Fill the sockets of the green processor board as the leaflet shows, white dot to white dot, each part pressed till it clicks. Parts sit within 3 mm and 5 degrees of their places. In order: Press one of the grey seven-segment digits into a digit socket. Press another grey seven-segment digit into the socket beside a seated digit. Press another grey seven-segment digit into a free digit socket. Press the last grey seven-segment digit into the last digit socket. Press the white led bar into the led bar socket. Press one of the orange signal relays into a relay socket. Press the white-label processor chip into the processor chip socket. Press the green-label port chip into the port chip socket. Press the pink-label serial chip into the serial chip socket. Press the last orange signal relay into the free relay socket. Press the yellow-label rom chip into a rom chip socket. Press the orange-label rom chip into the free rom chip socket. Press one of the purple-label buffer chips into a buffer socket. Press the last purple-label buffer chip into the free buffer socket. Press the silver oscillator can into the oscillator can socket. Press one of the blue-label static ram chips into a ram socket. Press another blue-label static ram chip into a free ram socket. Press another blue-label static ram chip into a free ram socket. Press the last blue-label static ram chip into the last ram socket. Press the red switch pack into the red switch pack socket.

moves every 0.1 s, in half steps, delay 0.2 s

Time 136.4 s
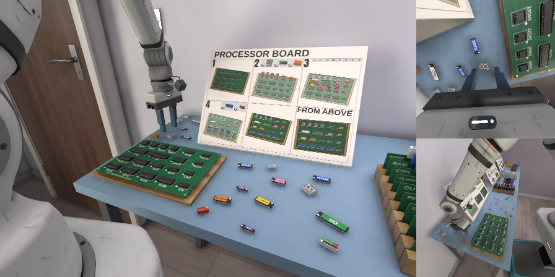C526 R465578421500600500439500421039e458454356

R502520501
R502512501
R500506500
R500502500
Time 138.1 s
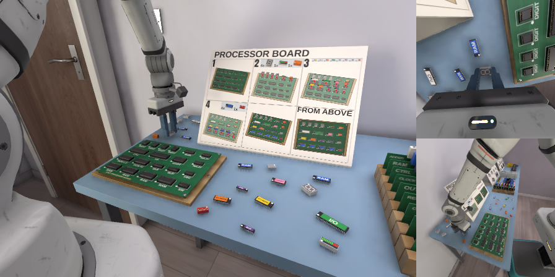C526 R465581420500600500439500421024e458456357

R434486431500476500500
R442500438500478500500
R457504452499484502500
R476504474499492502500
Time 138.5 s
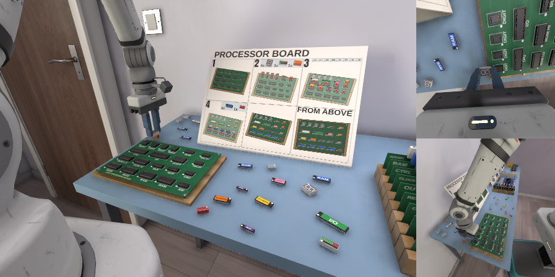C526 R451576406501600501454501411024e450445348

R492504490
R498502499
hold
hold
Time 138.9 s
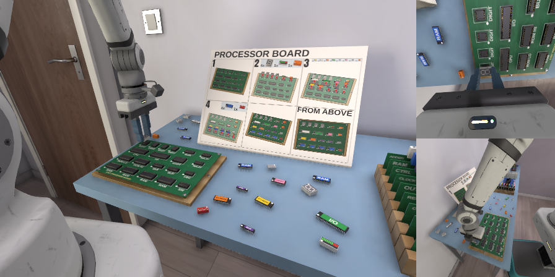C526 R448577403500600500457500410024e449444347

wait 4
R500502500
R500504500502498501500
R500506500
R501506498500500500500
R504506498
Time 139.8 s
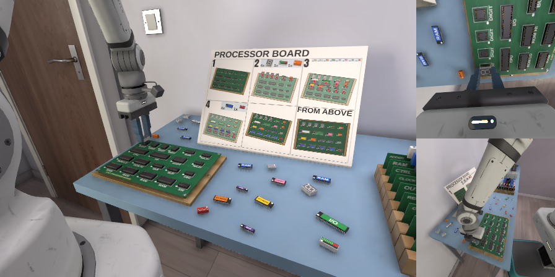C526 R448577403500600500457500410024e449444347

hold
R501504498
R498504499
hold
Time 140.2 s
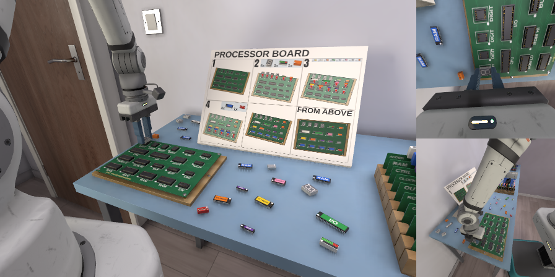C526 R449578403500600501457500410024e449445348

R500502500
hold
hold
R500512500
R500520500
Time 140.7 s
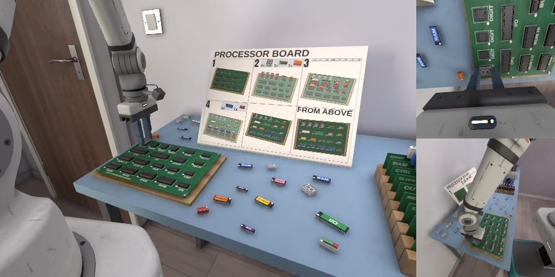C526 R449579403500600500457500410024e449445348

R500530500
R498536499
R498538499
hold
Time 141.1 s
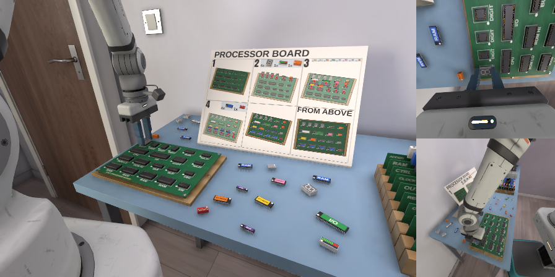C526 R449579403500600501457501410024e449446349

hold
R498520499
R498504499497500501511
R498500499
R498500499500500500500
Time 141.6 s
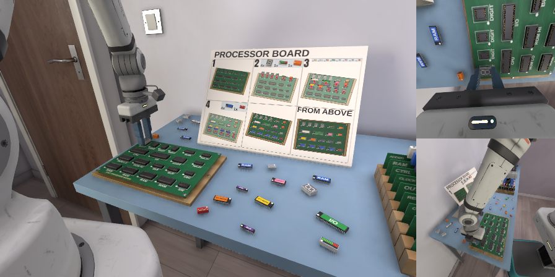C526 R449579403500600501457501410024e449446348

hold
R500498500
R502494501
R502488501
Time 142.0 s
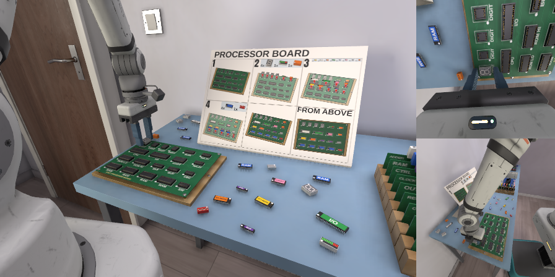C526 R448579403500600501457500410035e449446348

R501482506500496500500
R505480515500492500504
R515486540500480500500
R527494566500464500500
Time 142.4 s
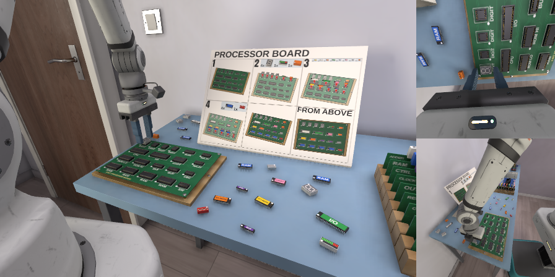C526 R449577403500600500458500409035e449445347

R535500592500450500500
R540500610502442501500
R543500616502438501500
R545502617500438500500
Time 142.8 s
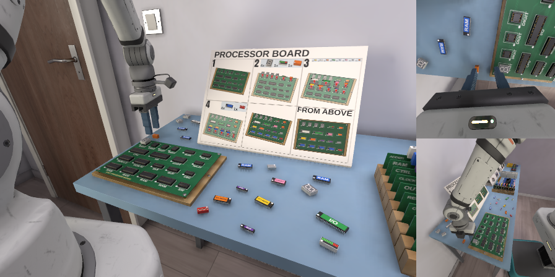C526 R455575420500600500487500401039e453453355

R543504613501440498500
R539506604503444499500
R530508580503456499500
R520512555502470501500
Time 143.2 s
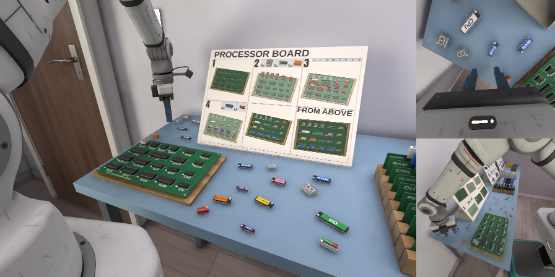C526 R464575444500600500532500405039e458471367

R510510530502484501500
R504506512
hold
hold
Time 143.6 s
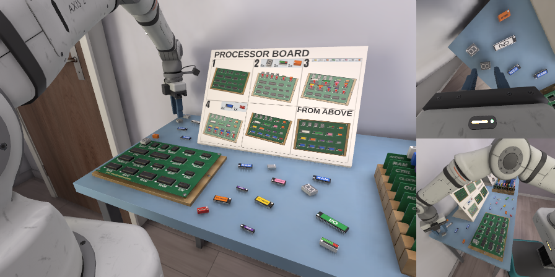C526 R468578455499600500550501413039e460480371

hold
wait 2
R499508497
R499516497
R499522497
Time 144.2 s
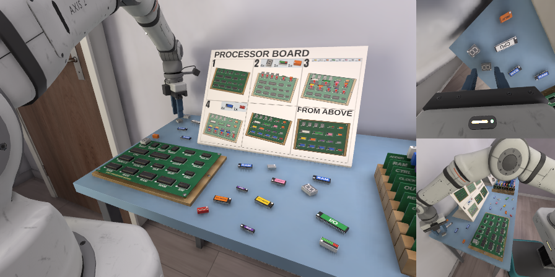C526 R468578455499600501549501413039e460480371

R501522498
R501518498
R501512498
R500506500
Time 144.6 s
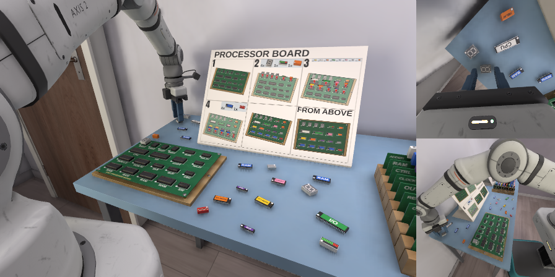C526 R468582454499600501549501413039e460482371

R500502500500500500461
hold
hold
hold
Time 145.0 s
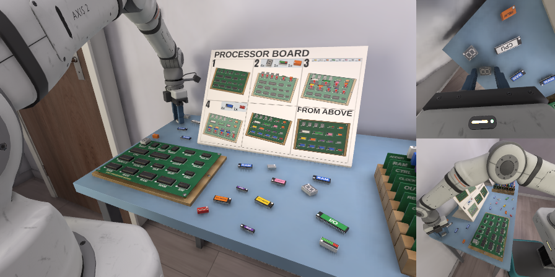C526 R468584454499600501549501413038e460483372

hold
hold
hold
R501492498
R499484494500502500500
